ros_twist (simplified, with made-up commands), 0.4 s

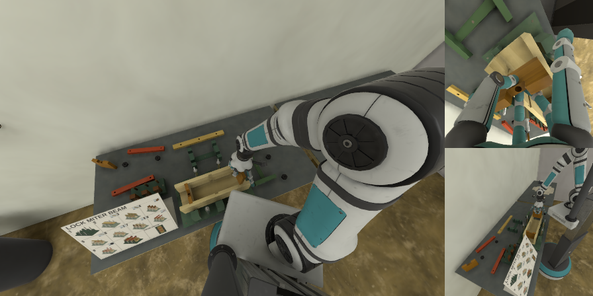R 308 210 229, -4 2 -100, -61 79 5, 14, tips 0 -14 146, 95 -31 143, 9 13 146, -8 13 146, -89 -29 145. Base. Camera 5 208 949, 48 14 -86, 29 -96 0

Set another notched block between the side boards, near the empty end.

twist: {linear: {x: -0.011, y: 0.006, z: -0.021}, angular: {x: -0.08, y: -0.13, z: 0.01}}
gripper: {position: 0.011}
thumb: {thumb_x: 0.000, thumb_y: 0.000, thumb_z: 0.000}
index: {index_x: 0.000, index_y: 0.000, index_z: 0.000}
middle: {middle_x: 0.000, middle_y: 0.000, middle_z: 0.000}
ring: {ring_x: -0.003, ring_y: -0.001, ring_z: 0.000}
little: {little_x: 0.000, little_y: 0.000, little_z: 0.000}
cmd_vel: {linear: {x: 0.000, y: 0.000}, angular: {z: 0.000}}
